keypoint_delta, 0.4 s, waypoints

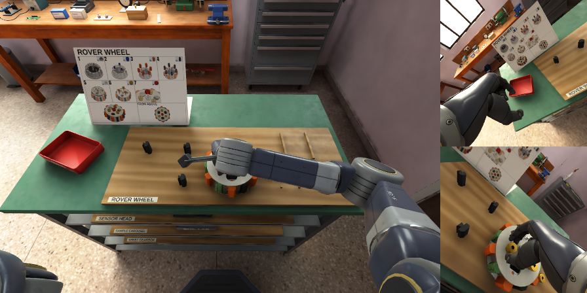R -3 540 342, -1 100 -1, -12 0 99, 29, tips 15 25 125, 24 69 125, 6 69 126, -10 40 66, -21 40 59. L -498 334 250, 0 100 0, 0 0 -100, 25, tips 15 -19 125, 15 -75 126, 6 -44 75, -10 -40 66, -21 -39 59. Base. Head 0 52. Camera 637, 0 79 61, 100 0 0

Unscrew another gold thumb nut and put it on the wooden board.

R499501499485500529521500477t501506499i500493500m500492499r500500500l500499501 L499500500501501496501501505t500500500i500500500m500500500r500500500l500500500 B500500500 E500500
